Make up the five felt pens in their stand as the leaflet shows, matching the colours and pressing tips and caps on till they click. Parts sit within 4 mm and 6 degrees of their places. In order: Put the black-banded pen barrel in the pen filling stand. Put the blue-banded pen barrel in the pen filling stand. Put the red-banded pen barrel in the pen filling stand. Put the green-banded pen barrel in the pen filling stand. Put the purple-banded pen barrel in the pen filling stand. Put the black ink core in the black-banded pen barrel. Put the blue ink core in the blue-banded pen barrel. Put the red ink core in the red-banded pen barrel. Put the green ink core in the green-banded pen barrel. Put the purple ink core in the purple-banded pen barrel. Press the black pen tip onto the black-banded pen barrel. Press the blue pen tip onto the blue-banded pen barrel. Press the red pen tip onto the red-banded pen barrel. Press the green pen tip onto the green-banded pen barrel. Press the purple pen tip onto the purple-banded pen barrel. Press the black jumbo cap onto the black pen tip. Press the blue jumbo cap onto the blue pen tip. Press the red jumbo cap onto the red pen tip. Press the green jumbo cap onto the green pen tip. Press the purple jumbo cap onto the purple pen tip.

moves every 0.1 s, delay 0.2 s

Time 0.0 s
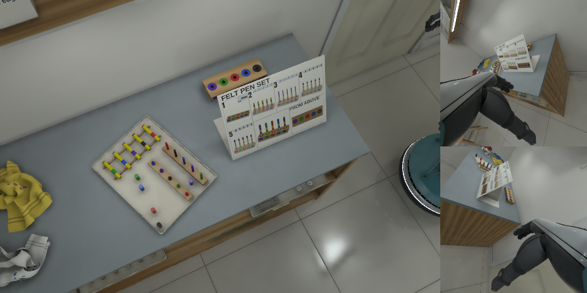C568 R704778480500600500402500517096t515488623i521606624m504606625e764754536 L689767377500600500598500483096t515512623i521394624m504394625e729744305

hold
B500502499
B502507495
B504513489
B505520483
B507526478
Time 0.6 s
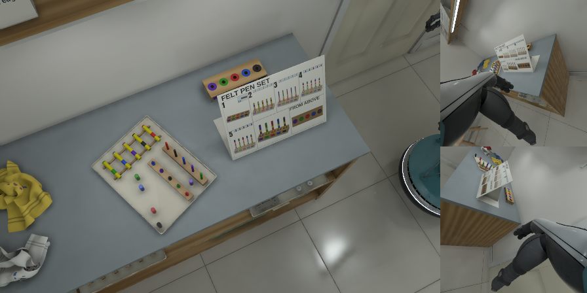C568 R704778480500600500402500518096t515488623i521606624m504606625e764754535 L688767376500600500598500482096t515512623i521394624m504394625e728744304

B509532474
B511538470
B512544465
B514548460
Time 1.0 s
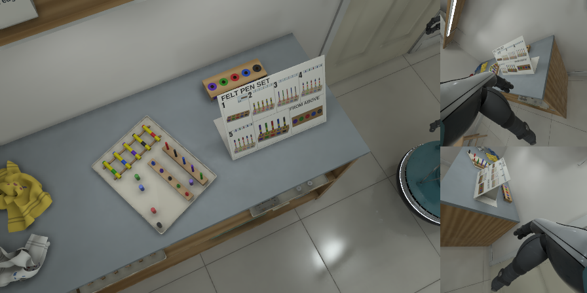C568 R704778475500600500404500527096t515488623i521606624m504606625e768754524 L678767373500600500596500473096t515512623i521394624m504394625e711744298

B515552457
B516556454
B518559451
B519562449
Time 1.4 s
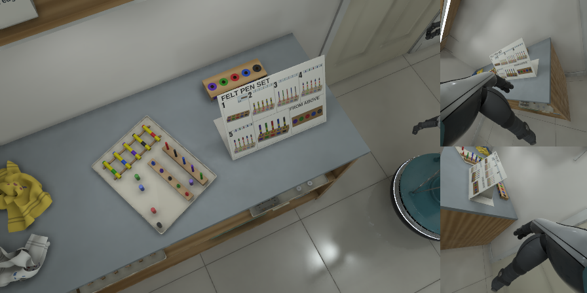C568 R702778468500600500407500537096t515488623i521606624m504606625e771754512 L665767370500600500593500462096t515512623i521394624m504394625e693744292

B519564447
B520566446
B521567445
B521567445
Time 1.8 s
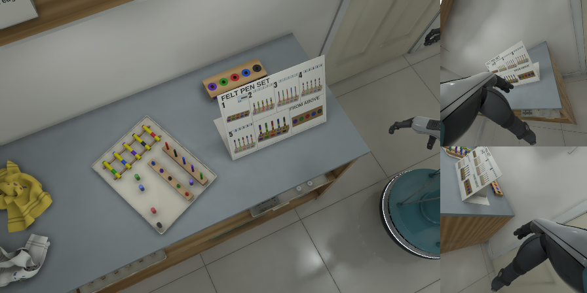C568 R698778459500600500415500552096t515488623i521606624m504606625e774754492 L646767368500600500585500448096t515512623i521394624m504394625e661744287

B520567445
B520566445
B519565446
B519562449
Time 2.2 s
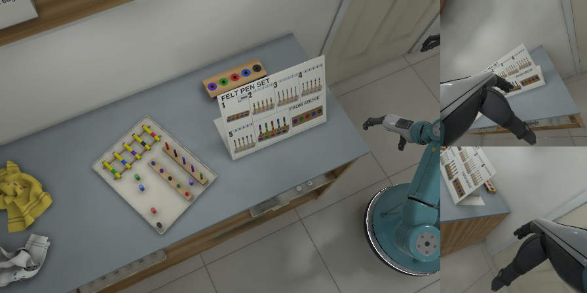C568 R691778449500600500426500568096t515488623i521606624m504606625e772754464 L623767370500600500574500432096t515512623i521394624m504394625e618744288

B518559451
B517556454
B515553457
B514549460
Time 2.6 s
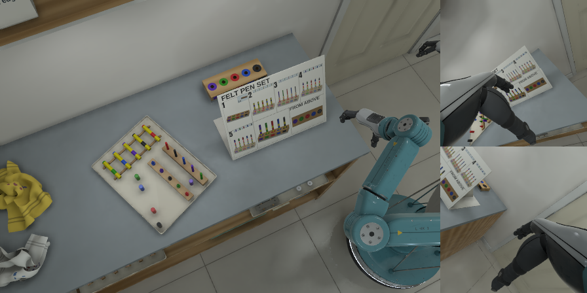C568 R686778443500600500436500577096t515488623i521606624m504606625e768754449 L607767374500600500564500423096t515512623i521394624m504394625e594744292

B512544464
B511538469
B509532473
B507526478
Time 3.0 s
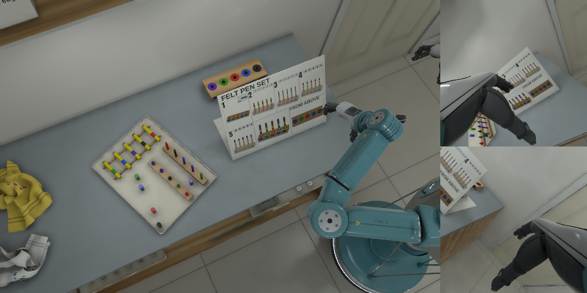C568 R679778437500600500447500585096t515488623i521606624m504606625e761754431 L592767379500600500553500415096t515512623i521394624m504394625e566744302

B505521483
B504514489
B502508494
B500503497
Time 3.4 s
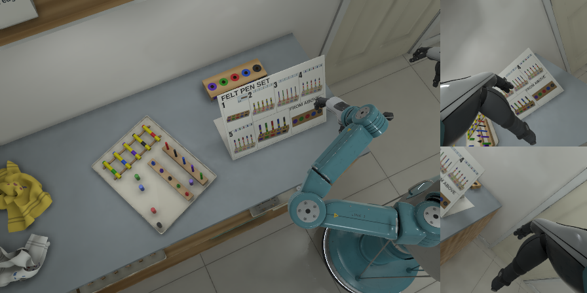C568 R677778436500600500451500587096t515488623i521606624m504606625e758754425 L587767382500600500549500413096t515512623i521394624m504394625e557744306

B498505496
B497511491
B495518486
B493525481
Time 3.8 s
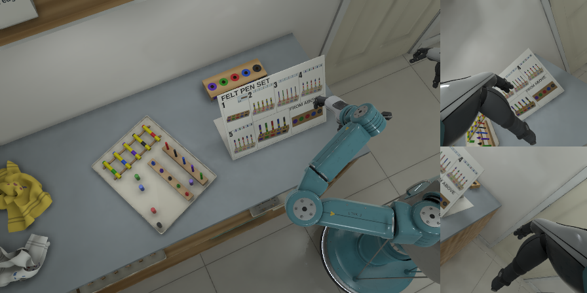C568 R677778435500600500453500588096t515488623i521606624m504606625e757754423 L586767383500600500547500412096t515512623i521394624m504394625e555744307

B491531476
B490536472
B489541468
B488546464
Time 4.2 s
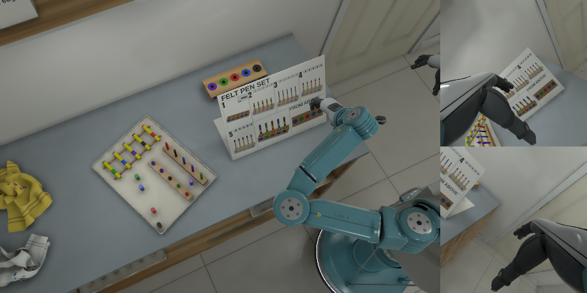C568 R676778427500600500459500591096t515488623i521606624m504606625e756754412 L582767381500600500541500409096t515512623i521394624m504394625e547744307

B487551460
B486555457
B485558454
B484561452
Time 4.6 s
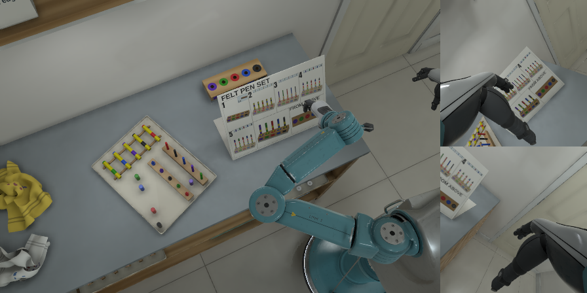C568 R673778413500600500469500595096t515488623i521606624m504606625e751754389 L574767378500600500531500405096t515512623i521394624m504394625e532744309

B484564450
B484566449
B483568447
B483569446
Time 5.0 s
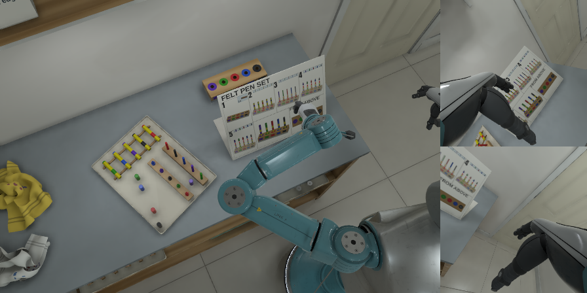C568 R667778395500600500484500599096t515488623i521606624m504606625e741754361 L564767376500600500516500401096t515512623i521394624m504394625e512744314

B483568447
B483568447
B483567447
B484565449
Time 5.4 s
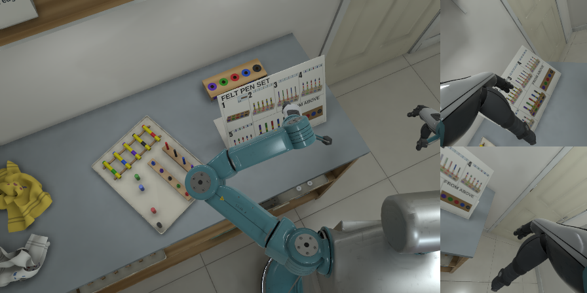C568 R657778377500600500501500600096t515488623i521606624m504606625e725754331 L553767375500600500499500400096t515512623i521394624m504394625e491744323

B484563451
B485561453
B486558455
B486553458
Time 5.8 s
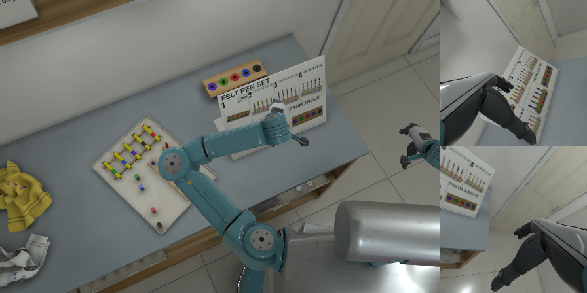C568 R644778360500600500519500598096t515488623i521606624m504606625e699754300 L541767377500600500481500402096t515512623i521394624m504394625e468744338

B487549461
B488544465
B489539469
B491534473
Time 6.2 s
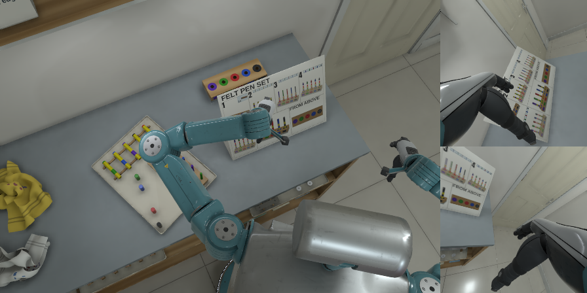C568 R634778351500600500529500596096t515488623i521606624m504606625e685754287 L533767379500600500471500404096t515512623i521394624m504394625e459744347

B492529478
B493522482
B495516487
B497510492
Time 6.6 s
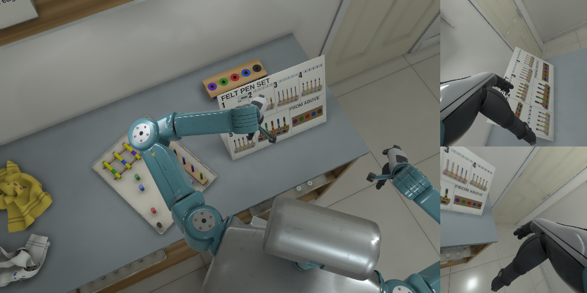C568 R627778345500600500537500593096t515488623i521606624m504606625e671754276 L528767381500600500463500407096t515512623i521394624m504394625e451744356

hold
hold
hold
hold
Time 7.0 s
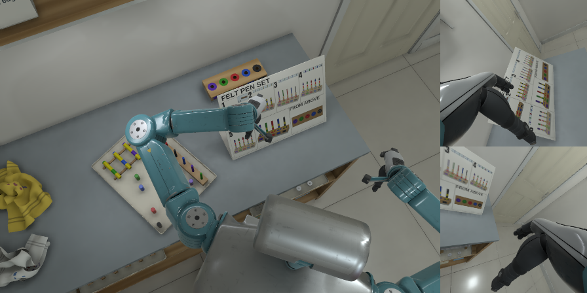C568 R625778344500600500539500592096t515488623i521606624m504606625e666754273 L527767381500600500461500408096t515512623i521394624m504394625e448744358

hold
L494500504500498499500
L487500510500496497500
L477500518499493495500
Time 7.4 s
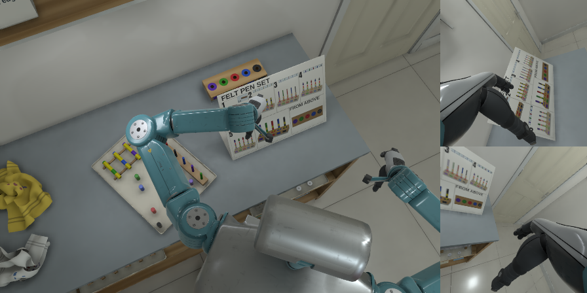C568 R625778344500600500539500592096t515488623i521606624m504606625e667754273 L527767382500600500462500408096t515512623i521394624m504394625e449744358

L467500524499491493500
L459499529499488491500
L454499532499486490500
L453499534500486490500
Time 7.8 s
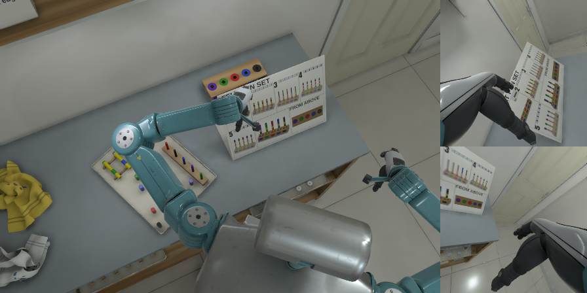C568 R625778344500600500539500592096t515488623i521606624m504606625e666754273 L516767390508600499472502404096t515512623i521394624m504394625e439744352

L453500534500486490500
L454502534499486490500
L456505536499486490500
L462513540500486490500
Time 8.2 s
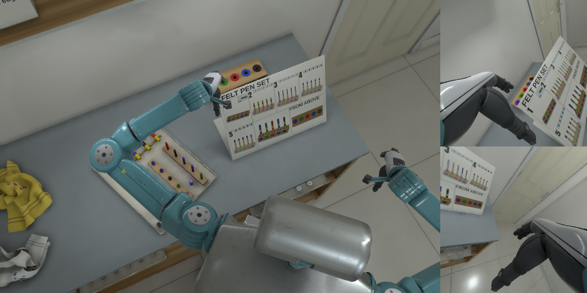C568 R625778344500600500539500592096t515488623i521606624m504606625e666754273 L494767406525597502496503400096t515512623i521394624m504394625e425741337

L470521542500485490500
L481528544500485490500
L491533544499486490500
L497537544499486490500e519516522
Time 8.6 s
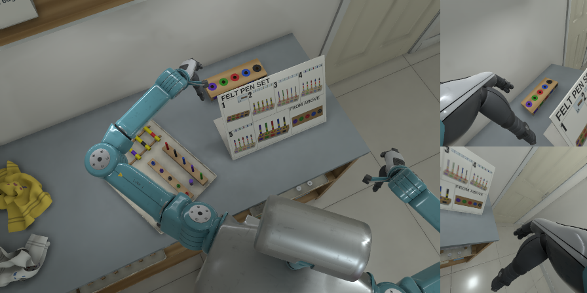C568 R625778344500600500539500592096t515488623i521606624m504606625e666754273 L482773421537593507515501401096t515512623i521394624m504394625e424741335

L501538543500486490500
L503535539500486491500
L504532533500488493500
L504522522500492495500
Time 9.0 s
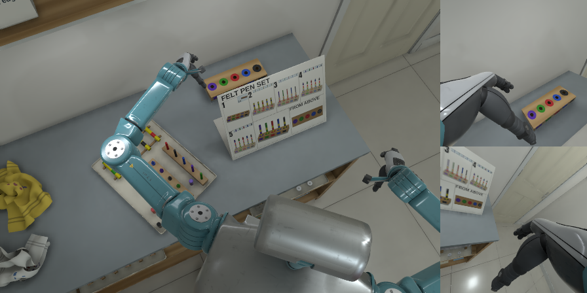C568 R625778344500600500539500592096t515488623i521606624m504606625e666754273 L481787440549586514534496406096t515512623i521394624m504394625e431748344

L503512512500495497500
L502505506
L502503503
hold
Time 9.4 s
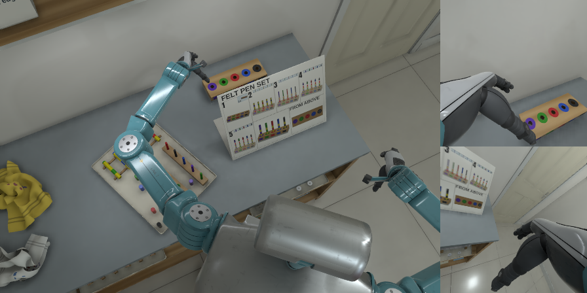C568 R625778344500600500539500592096t515488623i521606624m504606625e666754273 L481795449553583519543493410096t515512623i521394624m504394625e438754349

hold
L501500500
hold
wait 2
R500502500 L500502500
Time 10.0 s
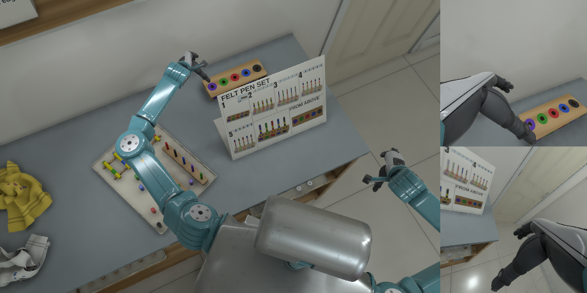C568 R625778344500600500539500592096t515488623i521606624m504606625e666754273 L482796449552583519544493410096t515512623i521394624m504394625e439754350

R500507500e499514503 L500507500e500512500
R500514501e498526505 L500515500e501523500
R500521501e498532506 L501523501e501529500
R500526501e499534505 L500526501e501530501
R500528500499500500500e499535505 L500527500e500531501
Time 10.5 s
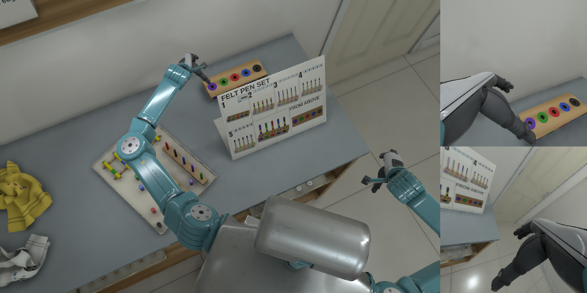C568 R625781344500600500539500592096t515488623i521606624m504606625e666759274 L482799449552583519544493410096t515512623i521394624m504394625e439759350

R500524500e500531506 L500524500e500528501
R500520500e500527506 L500521500e499525501
R500518500e501525506 L500519500e499523501
R500519500e501525506 L500519500e499523502
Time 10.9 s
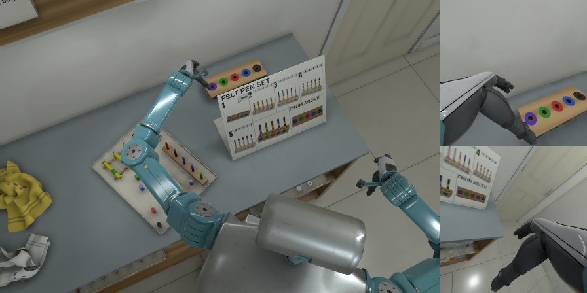C568 R625794344500600499539501592096t515488623i521606624m504606625e666776277 L482812449552583519544493410096t515512623i521394624m504394625e439774350

R500520501e501526506 L500520500499500500500e498523501
R500520501e501527507 L500520500e498523501
R500520500e501528507 L500520500e498524501
R500520499e501528507 L500520500e498525501
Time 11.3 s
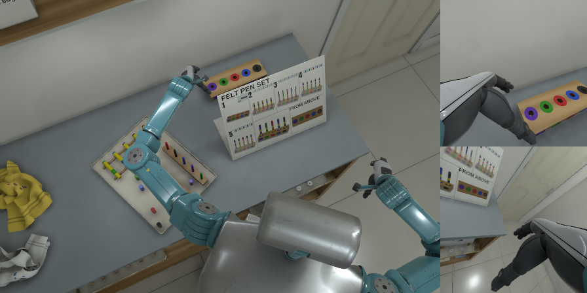C568 R625801344500600499539501592096t515488623i521606624m504606625e666784279 L482819449552583519544493410096t515512623i521394624m504394625e439782351

R500520499500500500500e500529507 L500519500e498525500
R500518500e500528509 L500517500e498524500
R499513500e500525512 L500512500501500500500e497522500
Re498516509 L500505500e498516500
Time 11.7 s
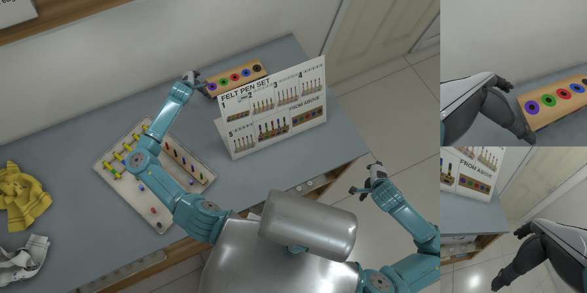C568 R625809344500600499539501592096t515488623i521606624m504606625e666796282 L482827449552583518544492410096t515512623i521394624m504394625e438792351

R500500499501500500500 L499500499e500507499
hold
hold
hold
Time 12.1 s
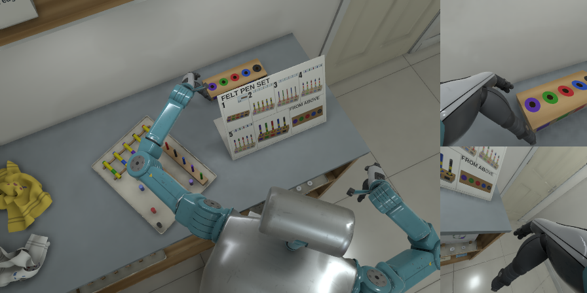C568 R625812344500600500538500592096t515488623i521606624m504606625e666803285 L482830449552583519544493410096t515512623i521394624m504394625e437799351

hold
L501500500e498494501
Le495486501
Le494482501
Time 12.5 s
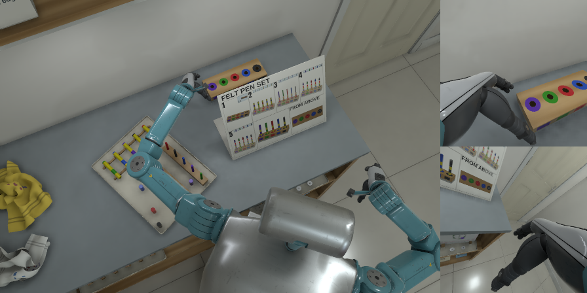C568 R625812344500600500539500592096t515488623i521606624m504606625e666803284 L482830449552583519544493410096t515512623i521394624m504394625e437799351

Le494482501
Le495484501
L500501500500500499500e496485501
Le497486501
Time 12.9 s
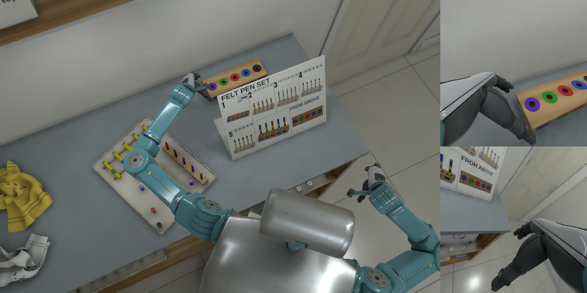C568 R625813343500600500539500592096t515488623i521606624m504606625e666803284 L482830449552583519544493410096t515512623i521394624m504394625e435792352

Le498487501
L500500500e499488502
Le500489503
hold
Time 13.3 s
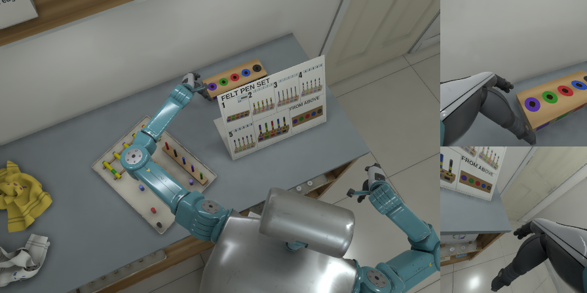C568 R625812344500600500539500592096t515488623i521606624m504606625e666803285 L482830449553583519544493410096t515512623i521394624m504394625e434786352

Le500495501
hold
hold
hold
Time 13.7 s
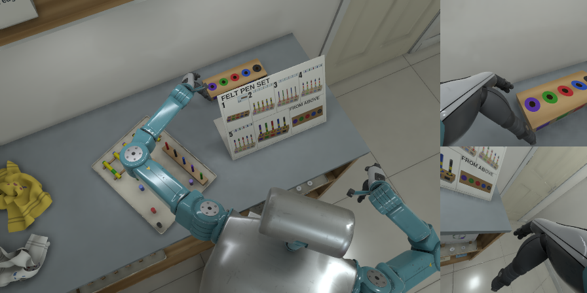C568 R625813344500600500539500592096t515488623i521606624m504606625e666803284 L482830449553583519544493410096t515512623i521394624m504394625e434783353

L504505502
L509510503
L513514505
L513514505
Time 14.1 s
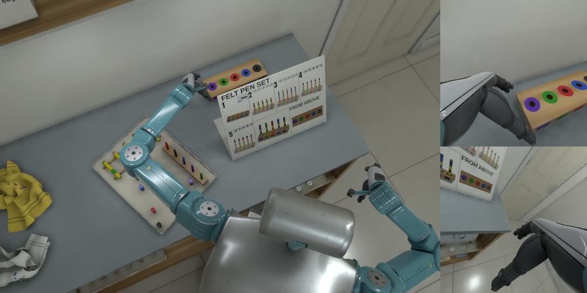C568 R625813344500600500539500592096t515488623i521606624m504606625e666803284 L482831449553583519544493410096t515512623i521394624m504394625e434783353

L513513504
L510510504
L506507503500499501500
L504504501
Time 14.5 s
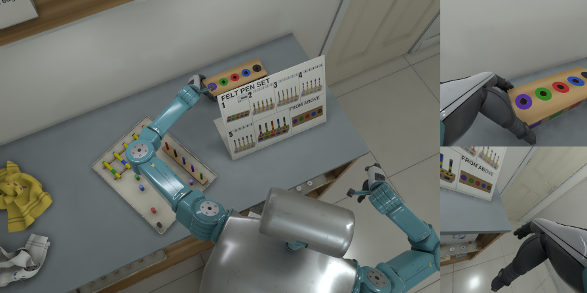C568 R625813344500600500539500592096t515488623i521606624m504606625e666803284 L488837451553583519544493410096t515512623i521394624m504394625e438786356

L502502500500500500500
hold
L500500500
Lt500498501m500503500
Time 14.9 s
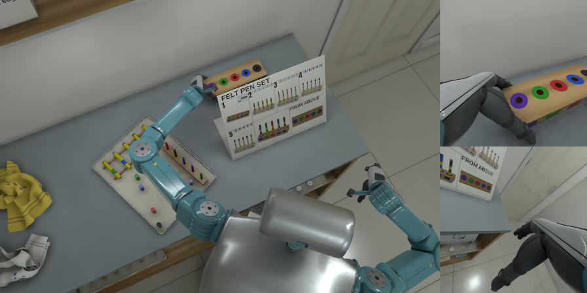C568 R625813344500600500539500592096t515488623i521606624m504606625e666803284 L490839452552583519544493411096t515512623i521393624m504394625e439787358

Lt500496501m500505500
Lt500496501m500505500
Lt500494501m500505500
Lt500493500m500505500
Lt500499500m500505500
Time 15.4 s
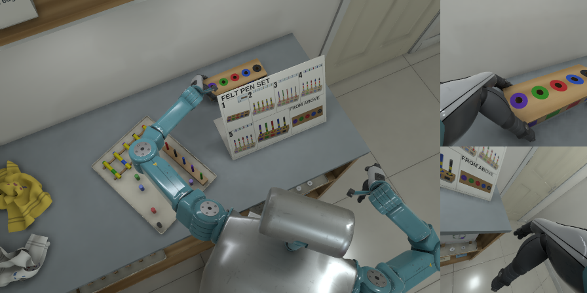C568 R625813344500600500539500592096t515488623i521606624m504606625e666803284 L490839452553583519544493411096t516509624i521393624m504398625e439787358

Lt499496501i500504501m500502500
Lt499486502i500511503m500505500
Lt500474502i499517504m500508500
Lt501472502i499515504m500510501
Lt501472500i499517503m500513500
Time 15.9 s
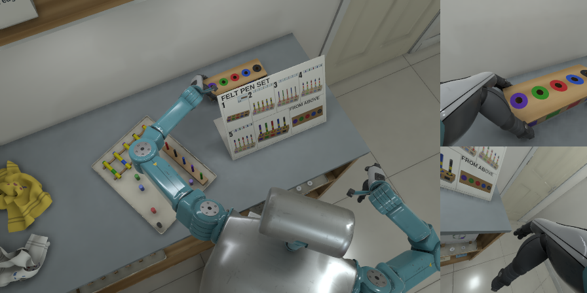C568 R625813344500600500539500592096t515488623i521606624m504606625e666803284 L490839452553583519544493411091t515505625i521397625m504400625e439787358

hold
hold
Li500515503
hold
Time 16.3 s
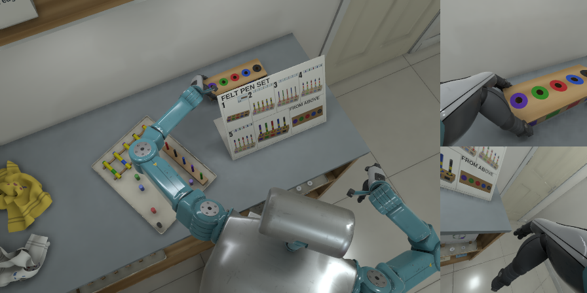C568 R625813344500600500539500592096t515488623i521606624m504606625e666803284 L490838452552583520544493411087t515502625i521399626m504401625e439787357

hold
L497500498
L493500495
L487500490
L480500485
L473500481
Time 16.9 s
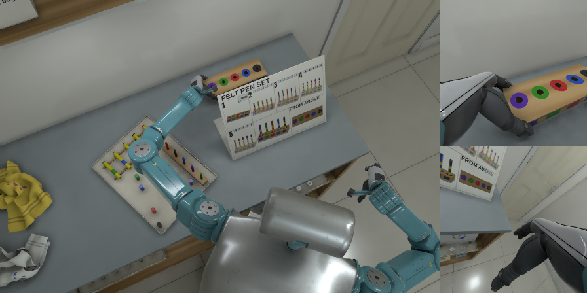C568 R625813344499600500539500592096t515488623i521606624m504606625e666803284 L489839452553583520544494410087t517502625i522398625m505401625e439787357

L470501479i497518503m499512500
L470503478
L476500481t500476493i499523496m500516498
L477500482t501481493i499519495m500517498
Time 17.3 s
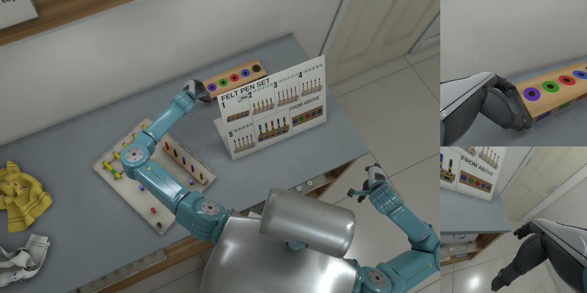C568 R625812344500600500538500592096t515488623i521606624m504606625e666803284 L479838444552583520544494411053t517480625i521412628m504412625e430782348

L481500486t499498500i500485497m500502500
L490500493t498508503i500481500m500499501
Lt498509504i501488500m500503501
Lt499502502m500504501
